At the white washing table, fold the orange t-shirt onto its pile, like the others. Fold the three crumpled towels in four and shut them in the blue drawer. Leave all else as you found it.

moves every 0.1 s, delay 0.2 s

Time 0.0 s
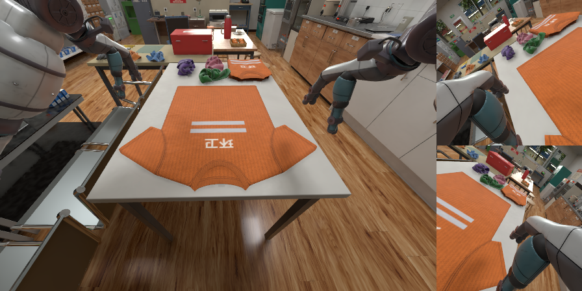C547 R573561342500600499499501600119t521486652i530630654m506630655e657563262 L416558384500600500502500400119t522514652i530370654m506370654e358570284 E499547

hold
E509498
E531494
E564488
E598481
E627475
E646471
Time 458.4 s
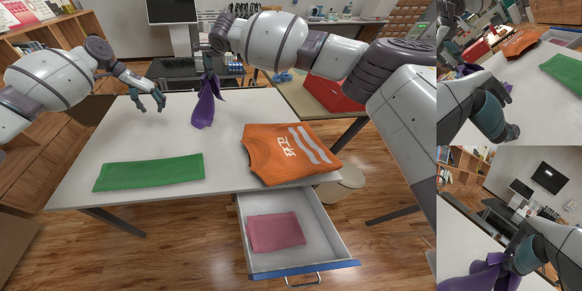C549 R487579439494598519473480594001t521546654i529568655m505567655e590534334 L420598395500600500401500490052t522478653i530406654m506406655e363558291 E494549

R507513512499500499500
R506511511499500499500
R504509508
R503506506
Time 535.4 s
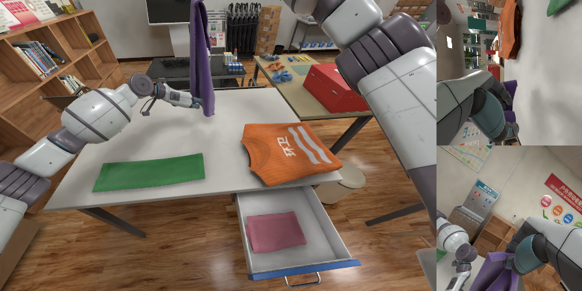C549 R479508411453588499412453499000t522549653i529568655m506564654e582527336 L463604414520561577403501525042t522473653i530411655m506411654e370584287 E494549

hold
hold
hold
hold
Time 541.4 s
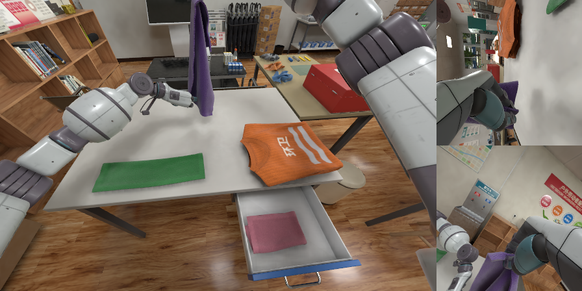C549 R480508411453588499412453499000t522549653i529568655m506564654e582527336 L462603415520562576403501525000t522454654i530438655m505440654e371583288 E494549

R508498504500499502500 L480484500498499501500
R508498504 L479483501497499500500
R508499504500499501500 L480484500497498500500
R508498504500499501500 L480484500497498501500
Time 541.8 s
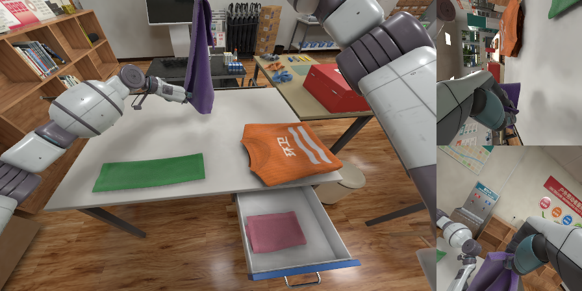C549 R483507413451587499413451498000t522549653i529568655m506564654e582527336 L455597415517564575403500523000t522454654i530438655m505440654e368579287 E494549

R507499504500499502500 L479484500
R506499503 L479484500498499501500
R505500503500499501500 L479486500497498501500
R504499503500499501500 L479485501497498501500
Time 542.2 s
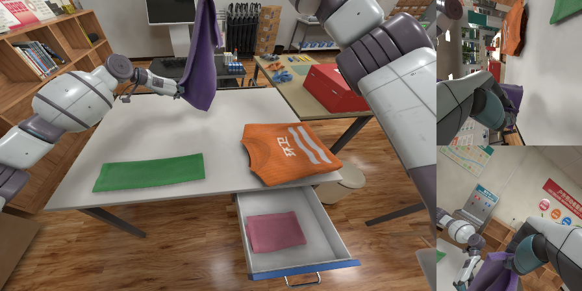C549 R486506414449586498414449497000t522549653i529568655m506564654e582527336 L446591415516567573402500521000t522454654i530438655m505440654e365575287 E494549

R504500504500499502500 L478485500497498501500e493487498
R504501504 L478486500e492487497
R503503503500499501500 L477486500498498500500
R503506503500499501500 L476487500498498500500
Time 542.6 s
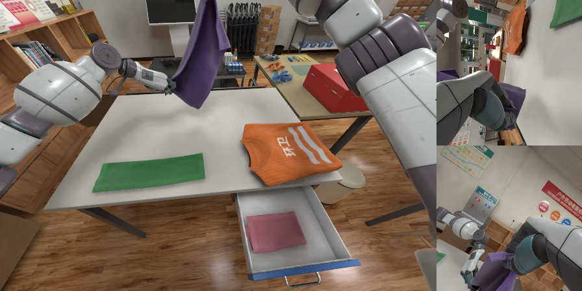C549 R487506416447585498415447496000t522549653i529568655m506564654e582528336 L437585415513570571402500518000t522454654i530438655m505440654e362571286 E494549

R502509504 L475486500497498500500
R503513504500499502500 L475486500
R503515503 L475485501498499501500
R503518503 L474487500498498501500
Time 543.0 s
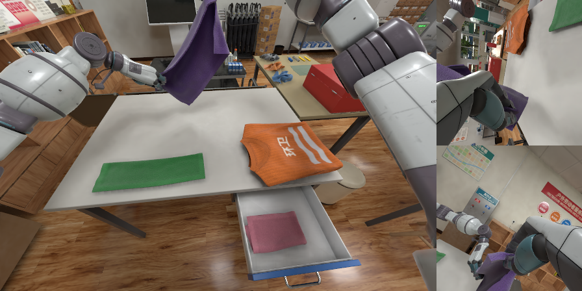C549 R488509417446584497416446495000t522549653i529568655m506564654e582529336 L427580415511572569401501516000t522454654i530438655m505440654e359567284 E494549

R502519503500499501500e504510499 L475487500497498501500
R501521503500499502500 L475488499
R501521503 L476488500498499500500e495488498
R502522503500499502500 L477489500498498500500
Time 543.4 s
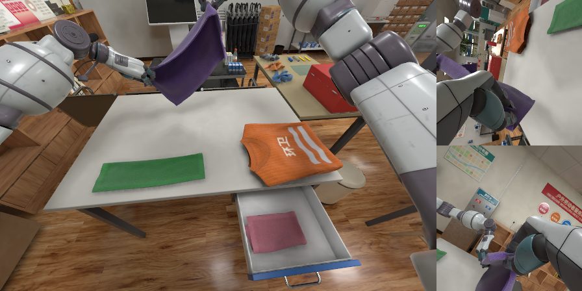C549 R489516418444583496417444494000t522550653i529568655m506564654e583534336 L417574415509574567401500514000t522454654i530438655m505440654e358563283 E494549

R502523503 L478490501498498500500
R501523503499499501500 L480492500498498501500
R500522503500499501500 L481494500498498501500
R500521502 L483494500498499501500
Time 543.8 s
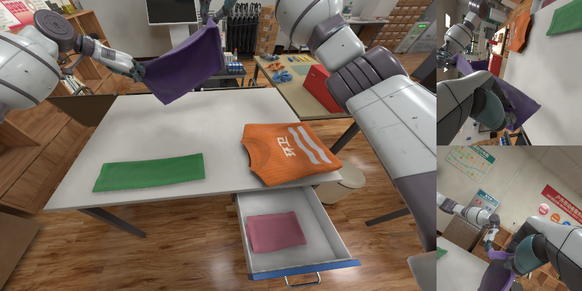C549 R490525420442582496419442493000t522550653i529568655m506564654e584540336 L408570415508576565401501512000t522454654i530438655m505440654e356559283 E494549

R500520502500500501500 L484496500498499500500
R499520502e503510498 L485495500498499500500
R499522502e503510498 L485496500
R498523501e502512498 L485496500498499500500
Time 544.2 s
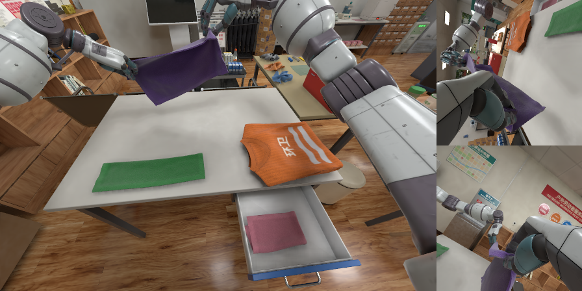C549 R489534420441581495420441493000t522550653i529568655m506564654e584546335 L401568414507577563401500511000t522454654i530438655m505440654e356557283 E494549

R498523501500499501500e500512499 L485497500
R497523502e499512498 L486497500498499500500
R497524502 L486497500
R496525502 L487497500499499500500
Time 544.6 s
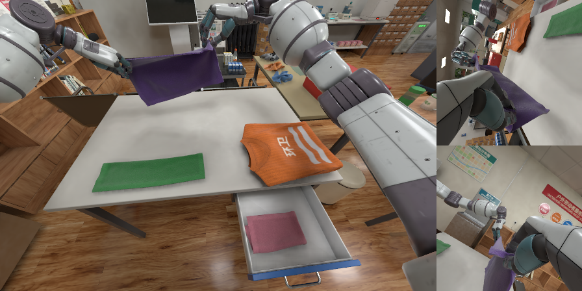C549 R488543421440580495420440492000t522550653i529569655m506564654e584551335 L395566414506579561401500510000t522453654i530438655m505439654e355555283 E494549

R496526501500500501500 L487497500498499500500
R495527501 L488497500
R495527501 L489498500498498500500
R494527502 L489499500
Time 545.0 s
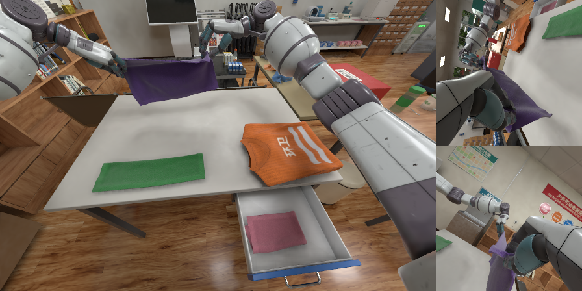C549 R486554421440579495421439492000t522550653i529569655m506564654e583557334 L391565414506580560400500510000t522453654i530438655m505439655e356554283 E494549

R494528501500499500500e496511498 L489498500
R495527501 L491499500499499500500
R496523501 L493499500
R498517501500500500500 L495499500499499500500
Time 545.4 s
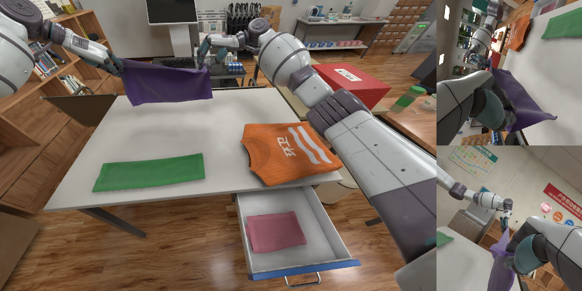C549 R482565421439579494421439492000t522550653i529569655m506564654e581563333 L387565414505581558400500509000t522453654i530438655m505438655e356553284 E494549

R499513501 L495499499499499499500
hold
R501503500
hold
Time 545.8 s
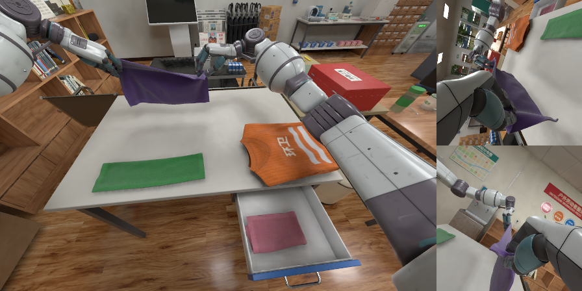C549 R480571422439579494422438492000t523550653i529569655m505564654e579567333 L386565414504582557400499508000t522453654i530438655m505438655e356552284 E494549

hold
hold
hold
hold
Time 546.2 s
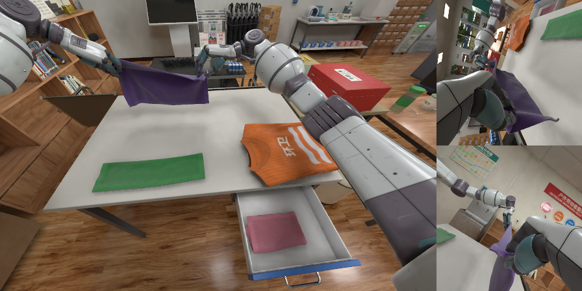C549 R480572421439579494422438492000t523550653i529569655m505564654e579567333 L386565414504582557400499508000t522453654i530438655m505438655e356552284 E494549

R503499501
hold
hold
hold
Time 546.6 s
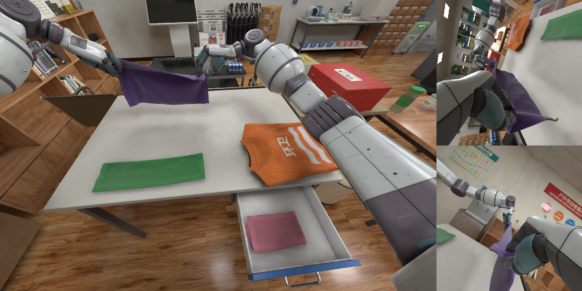C549 R480572422439579494422438492000t523550653i529569655m505564654e579567333 L386565414504582557400499508000t522453654i530438655m505438655e356552284 E494549

hold
hold
L499499500
R502501500
R501501500 L500499501
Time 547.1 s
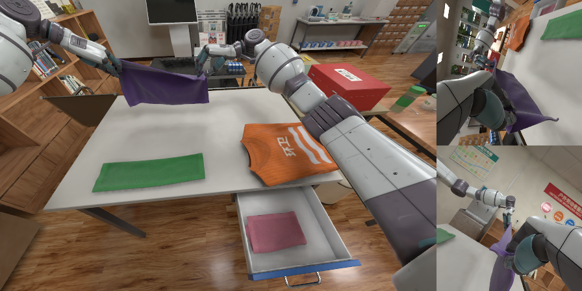C549 R480572422439579494422438492000t523550653i529569655m505564654e579567333 L386565414504582557400499508000t522453654i530438655m505438655e356552284 E494549

hold
R500500501499500499500 L500499500501499499500
L500499500
hold
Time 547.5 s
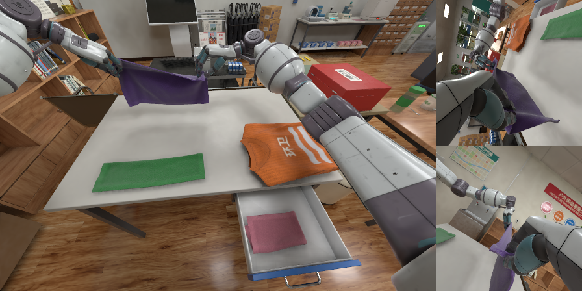C549 R480572421439579494422438492000t523550653i529569655m506564654e579567333 L386565414504582557400500508000t522453654i530438655m505438655e356552285 E494549

L499499500500499499500
hold
hold
hold
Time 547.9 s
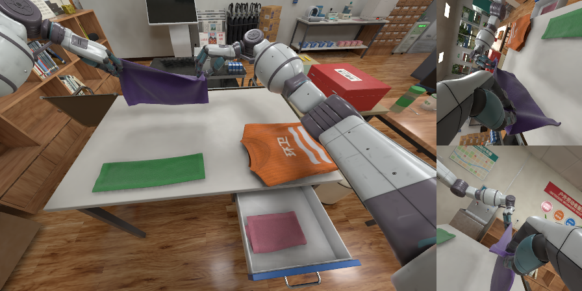C549 R480572422439579493421439492000t523550653i529569655m506564654e578567333 L387565414504582557400500507000t522453654i530438655m505438655e356552284 E494549

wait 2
R500503500 L499503500e498499498
R499507500 L498508500500500499500e498501497
R497514500500500498500 L497514499500501499500
R496518500 L497519499500502499500
